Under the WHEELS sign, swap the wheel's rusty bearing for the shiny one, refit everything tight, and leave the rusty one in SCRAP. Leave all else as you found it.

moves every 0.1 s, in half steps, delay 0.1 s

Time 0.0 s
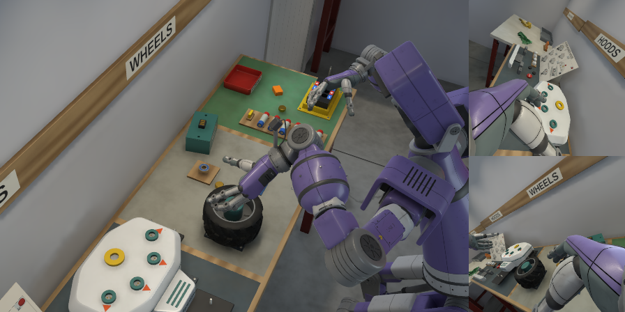C544 R586752565481548414402499521096t515488623i521606624m504606625r487607622e668785621 L505738476422549538527472592096t515512623i521394624m504394625r487393622e573724414

hold
R500494500 L500494500
R500478500e502478500 L502478498e500484500
R502460498e506458499 L502458498e500466498
R502446498502500502500e506444499 L502446498502500502500e504450499
R500444500e502444500 L500444500e506444501
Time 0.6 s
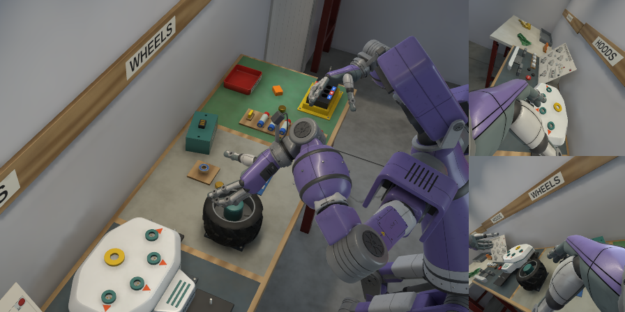C544 R587745564481548414402498520096t515488623i521606624m504606625r487607622e668777621 L506731475421549538527472592096t515512623i521394624m504394625r487393622e574718414

R500448502e502448498 L500450500e506446501
R500456500e507452495 L500456500e504446501
R498472500e515458492 L498470502e502450500
R498486502498500498500e515472492 L498486502498500498500e500466500
R498502502 L498504502
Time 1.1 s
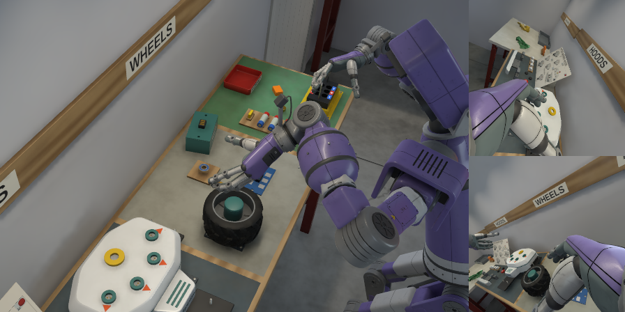C544 R586735565481548414402498520096t515488623i521606624m504606625r487607622e670766620 L505721476421549538527472592096t515512623i521394624m504394625r487393622e575705414

hold
hold
hold
R502498500
B502501507
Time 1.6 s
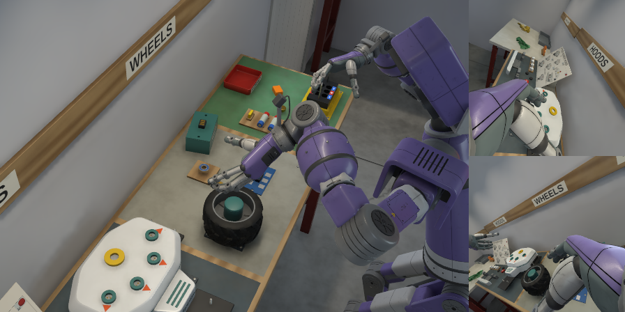C544 R586735565482547414402499520096t515488623i521606624m504606625r487607622e670766620 L505722476422550538527472592096t515512623i521394624m504394625r487393622e574706414

B507504520
R498500500 B512508537
B517512552
B520515564
B523517572
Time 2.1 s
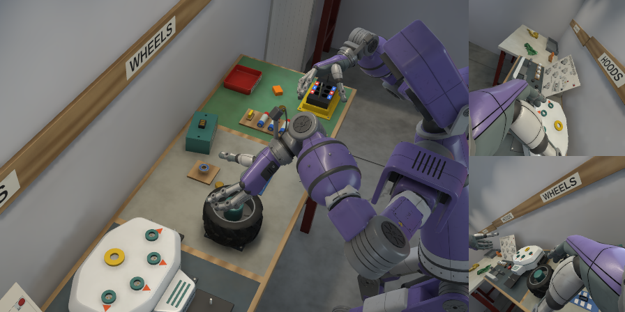C544 R571735554494547412400499507096t515488623i521606624m504606625r487607622e646766620 L502722454417550527514472595096t515512623i521394624m504394625r487393622e580706403

B523517574
B522516571
B520514562
B517512553
B512509538
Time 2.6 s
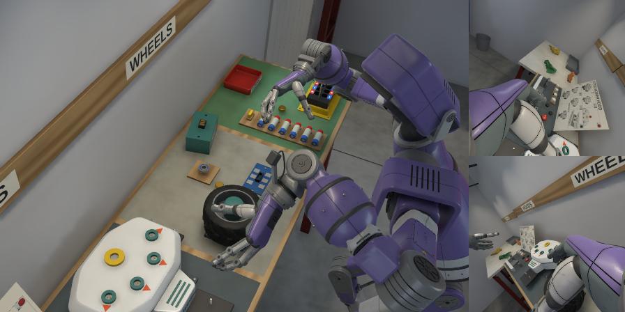C544 R547735530515547413401499483096t515488623i521606624m504606625r487607622e605766612 L504722417413550507491472596096t515512623i521394624m504394625r487393622e592706385

B506505519
hold
hold
hold
hold
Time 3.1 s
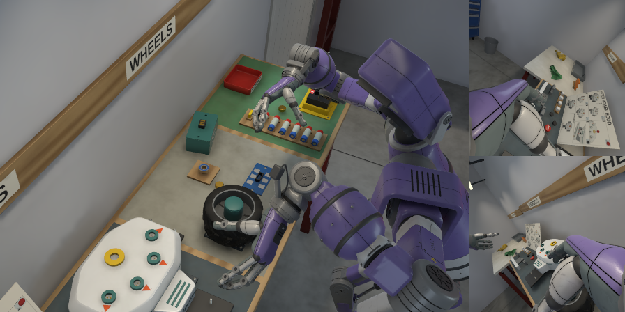C544 R545735526517547414402499480096t515488623i521606624m504606625r487607622e600766610 L506721412413549504488472595096t515512623i521394624m504394625r487393622e594706383

hold
hold
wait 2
R500498498498500498500
R503494494493500495500
R508488489487500488500e500498500
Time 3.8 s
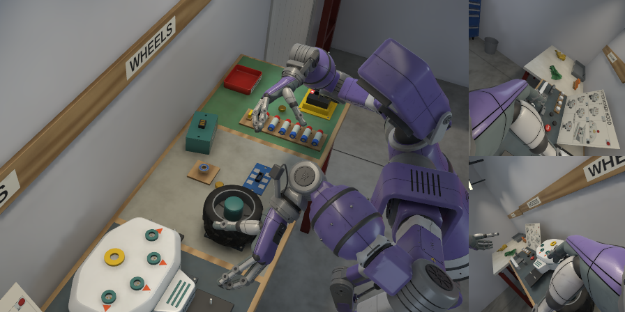C544 R545735525518546413402500480096t515488623i521606624m504606625r487607622e600766610 L506722412413550503488472595096t515512623i521394624m504394625r487393622e594706383

R512482485480498481500e502496502
R515474482473498474500e501494504
R515468478466498467500e500498502
R517460476461496459500e500496502
R519454476456496450500e500496500
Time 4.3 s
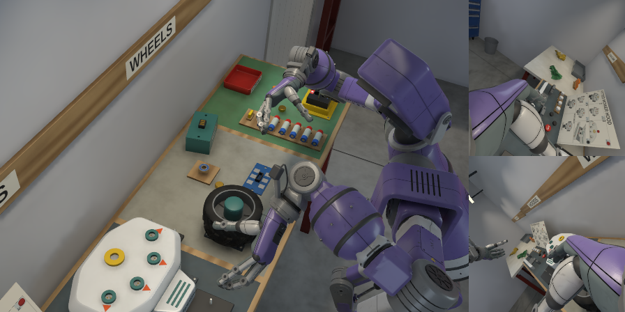C544 R548728521526521406404516477096t515488623i521606624m504606625r487607622e600765610 L506722412413550503488472595096t515512623i521394624m504394625r487393622e594706383

R517448480453494441500e502496502
R514444484448492433500e500496502
R508440489443490424500e501496504
R501442494443490416500e501498504
R492442501442486408500e502496502
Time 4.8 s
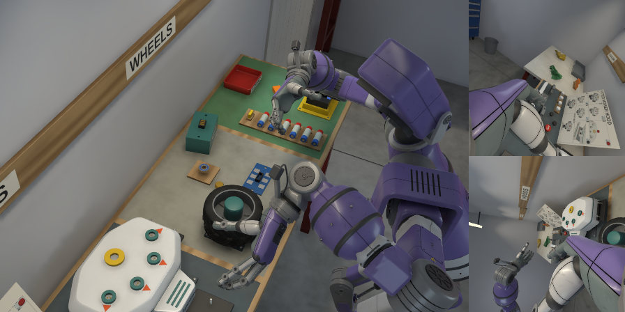C544 R552712516527462412427552455096t515488623i521606624m504606625r487607622e600764611 L506722412413550503488472595096t515512623i521394624m504394625r487393622e594706383

R483446508441482399500e502494502
R472454514439480393500e502494502
R461466517437476385500e501496504
R451478520437474383500
R445492521435472379500
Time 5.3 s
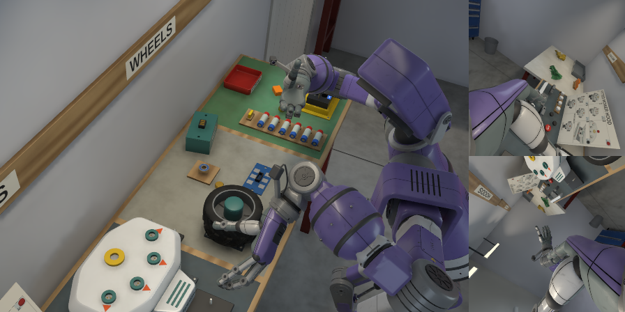C544 R543698521478418448495554416096t515488623i521606624m504606625r487607622e600763612 L506722412413550503488472595096t515512623i521394624m504394625r487393622e594706383

R441508520434470376500
R437526520432468372500
R439542516432468376500
R442556513428470374500
R451566508428474375500
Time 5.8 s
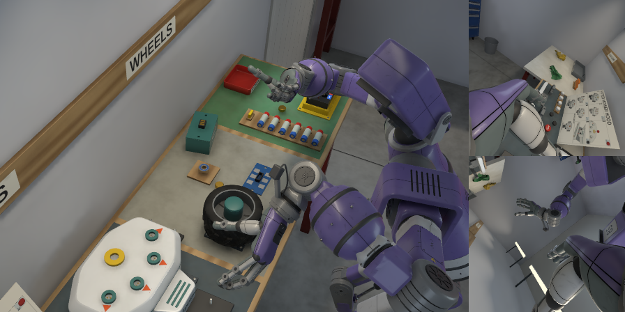C544 R525705527412461472540473413096t515488623i521606624m504606625r487607622e601761613 L506722412413550503488472595096t515512623i521394624m504394625r487393622e594706383

R459574505429478380500e503490504
R467582502429482384500e505488507
R476584501430488388500e503490504
R482586500432492390500e501494504
R490586499433498394500e501494504
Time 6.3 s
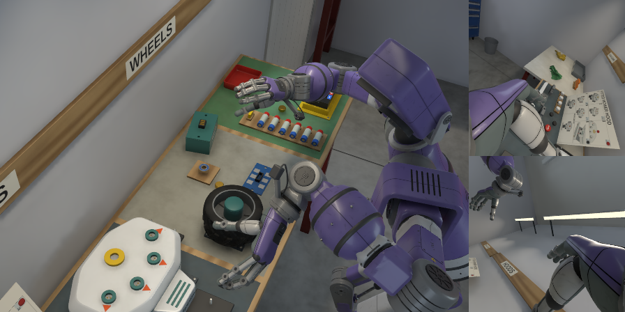C544 R516728527418536457483411457096t515488623i521606624m504606625r487607622e601760614 L506722412413550503488472595096t515512623i521394624m504394625r487393622e594706383

R498582498440504403500e503494504
R506576497445508410500e502494502
R510574499451510415500e504494503
R512572500456512422500e502496502
R514562500462514433500e502494502
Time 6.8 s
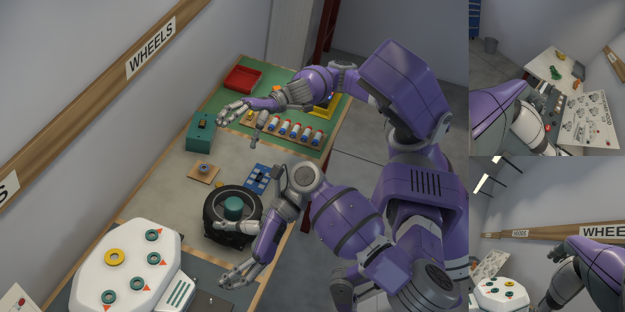C544 R518748525454561435421438497096t515488623i521606624m504606625r487607622e602759614 L506722412413550503488472595096t515512623i521394624m504394625r487393622e594705383

R516554500469516441500e500496502
R516544502475514448500e500496502
R514538502479512457500e500496502
R512528502486510468500e500496500
R510520501491508477500e500498500
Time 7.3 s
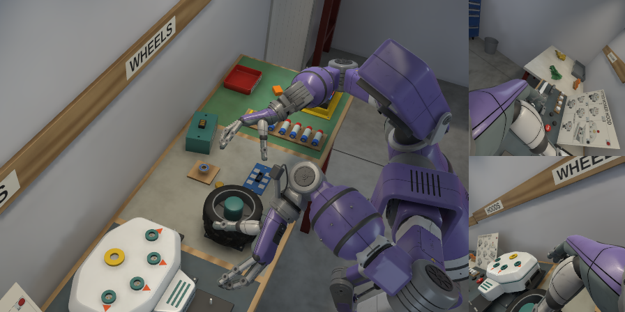C544 R523762525478558422403490521096t515488623i521606624m504606625r487607622e602758615 L506722412413550503488472595096t515512623i521394624m504394625r487393622e594706383

R506514499494506485500
R502508500
hold
hold
hold
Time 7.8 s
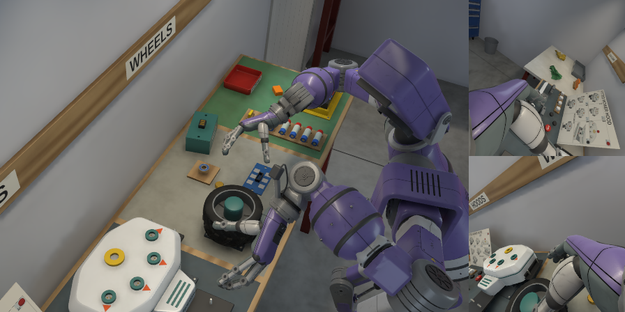C544 R524764525480557421403500524096t515488623i521606624m504606625r487607622e603758615 L506722412413550503488472595096t515512623i521394624m504394625r487393622e594706383

hold
Rr500497501
Ri501500500m501500500r500476499
Ri502500500m502500500r501442481
Ri502500500r502441455
Rr503465450
hold
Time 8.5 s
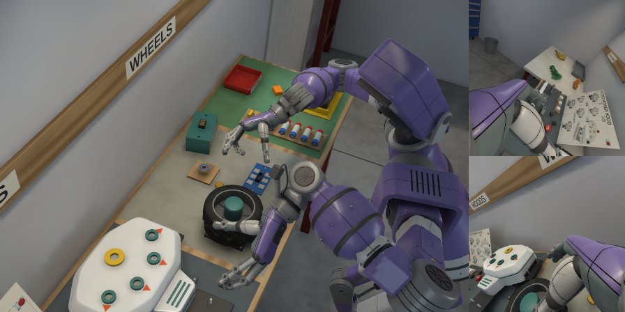C544 R524764525480557421403500524096t515488623i523605624m506606625r489542589e603758615 L506722412413550503488472595096t515512623i521394624m504394625r487393622e594706383

Rr501500487
Rr500500495
R500500498502500498500t500504501i500493501m500496500
R499502492508500497500t500509501i500488501m500490500
R494506483521500495500t500511501i501486500m500488500
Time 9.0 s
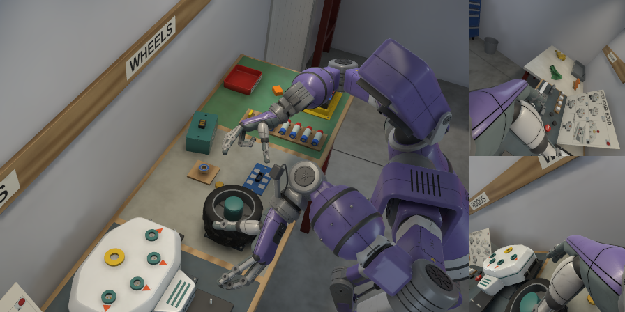C544 R524764525480558421403500524096t515490624i523600625m506604625r490540567e601758614 L506722412413550503488472595096t515512623i521394624m504394625r487393622e594706383

R490512470536500491500t500511500i501495500m500488500
R487514460548500488500t500505500i500497500m500495500
R488518454554498487500i500498500m501500500e396460434
R486518452558498486500t500511501i499493501m500496500r500501498
R486518454558500486500t500503500i500499500m500499500r500501500
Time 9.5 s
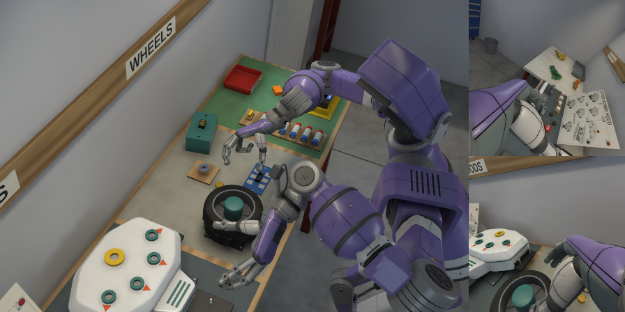C544 R522769517487584448403500523074t515502624i524590625m506592625r490540566e579751600 L506722412413550503488472595096t515512623i521394624m504394625r487393622e594705383

R486520454556500485500t500499500i500502500m500499500
R486522454556500485500t500496500i500503500r500500501
R488520456552500487500t500498500i500501500
R492514467540500491500
R494508481525500495500
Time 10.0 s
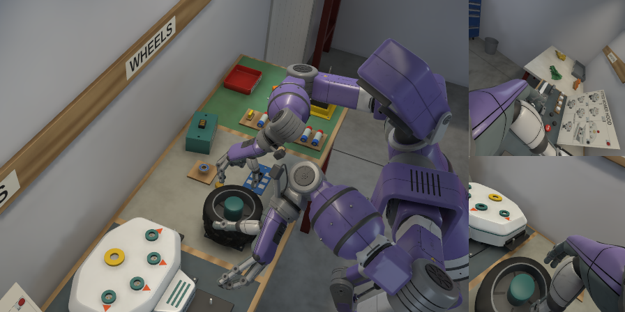C544 R519775507499600493403501523071t515504625i523590626m506590625r490541566e561741576 L506722412413550503488472595096t515512623i521394624m504394625r487393622e594705383

R497504494
hold
hold
hold
R501506496500488500500e503496508
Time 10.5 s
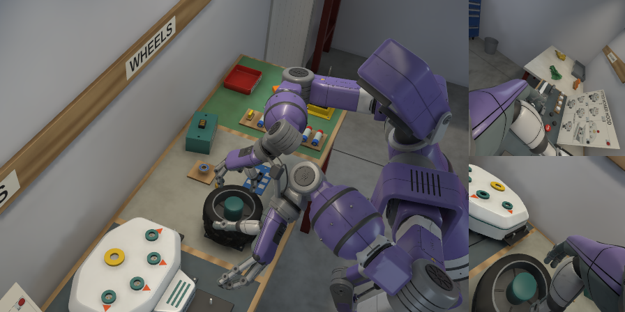C544 R518775506500600500403500524071t515504625i523590626m506590625r490541566e560740573 L506722412413550503488472595096t515512623i521394624m504394625r487393622e594706383

R499514494500476500500
R499524492500458500500
R497532490500444500500
R498534488498436500500
R498532488498438502500e519516537
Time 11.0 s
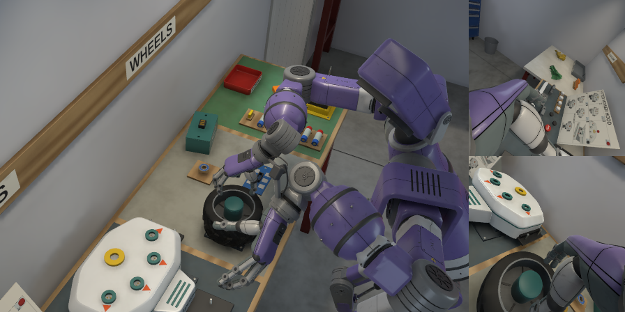C544 R518781504500600501400501491071t515504625i523590626m506590625r490541566e563743580 L506722412413550504488472595096t515512623i521394624m504394625r487393622e594706383

R499528490498450502500
R499520494500466500500
R499510496500482500500
hold
hold
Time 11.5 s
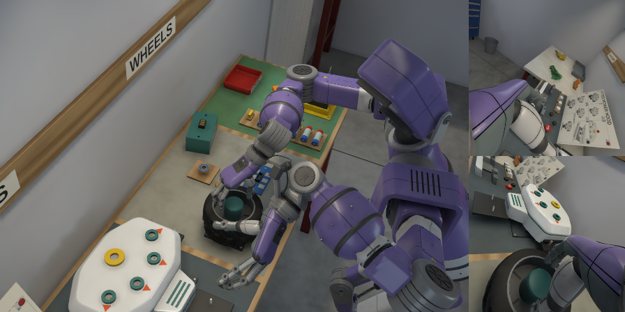C544 R517786502500600501409500459071t515504625i523590626m506590625r490541566e565745584 L506722412413550503488472595096t515512623i521394624m504394625r487393622e594706383

hold
R500514500t500504500i500496500m500495500
R500528502498500498500
R500532502i500496500m500495500
R500524502t500503500i500496500m500495500
R500514500t500503500i500496500m500495500
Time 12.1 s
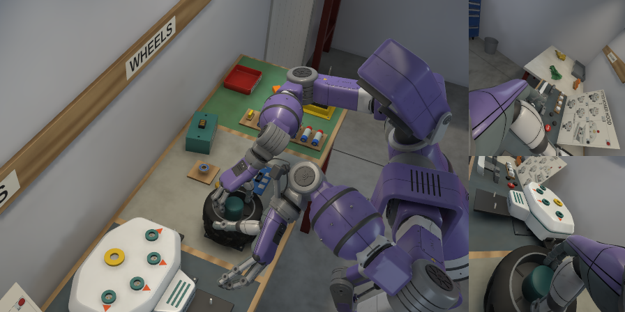C544 R517791502501600500409500459063t515507625i523585626m506585625r490541566e566748584 L506722412413550503488472595096t515512623i521394624m504394625r487393622e594706383

Rt500503500i500496500m500495500
Rt500504500i500495500m500495500
Rt500504500i500495500m500495500
Rt500504500i500495500m500500499
Rt500504500i500501500m500501500
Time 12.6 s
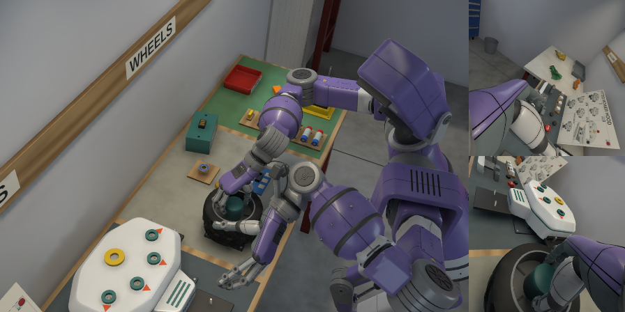C544 R517792502501600500409500459050t515514625i524579626m506579625r490541566e566749584 L506722412413550503488472595096t515512623i521394624m504394625r487393622e594706383

Rt500504500
Rt500500499i500498500m500499500
R500492500t501520496i499486498m500489497r500500498
R500486500t503539488i498476495m499479494r500500497
R500478498t505551478i497470491m499473490r500500497
R500470498500500502500r500500497
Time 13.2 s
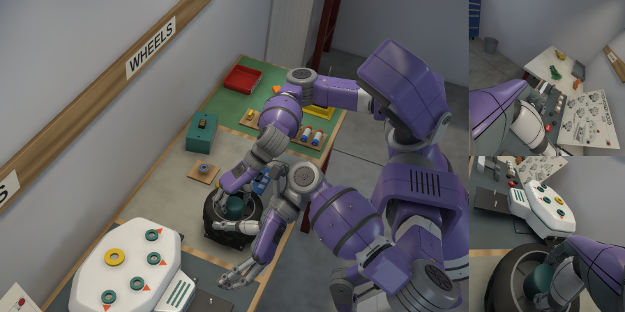C544 R517790502501600499409500459045t515517624i524577625m505577625r490541564e566748584 L505722412413550503488472595096t515512623i521394624m504394625r487393622e594706383

R502472500t506553476i497469491m500472490r500500497
R500472500t506552476r500500497
R498468500t506549479i496471492m501474491r500500497
R500464500t505543484i496475494m501478493r500501497
R500462502t504539487i496478495m501480494r500501497e496472499
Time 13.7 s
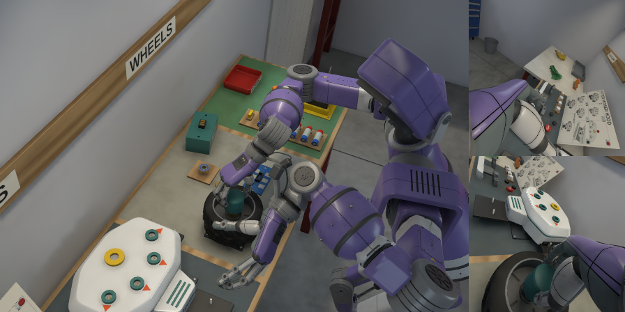C544 R517782502500600500409500459044t515517624i525576625m505577625r490541559e565744584 L506722412413550503488472595096t515512623i521394624m504394625r487393622e594706383

R493462505500504500500
R469466520500518500500r500501498
R443472537500534500500
R418484556500550500500
R405498564500558500500
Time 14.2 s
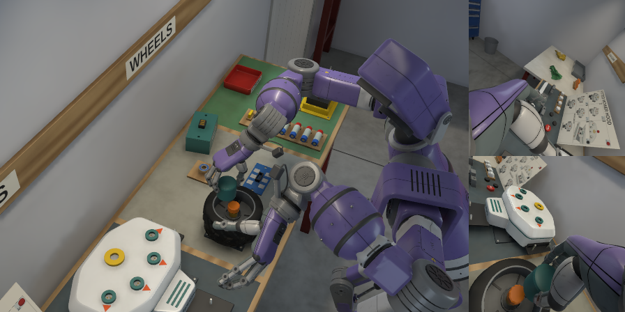C544 R507774509500600500402500479044t515517624i525577626m505577625r490542556e563738582 L506722412413550503488472595096t515512623i521394624m504394625r487393622e594706383

R398506569500562500500e486490472
R398512567500560500500t504544483i496475493m501478492r500501500e483490463
R409532561502554500500t505549480i496472492m501475491e483504457
R429556547502544502500t506553475i495469490m500473489e487520460
R458582529502528502500e493536473
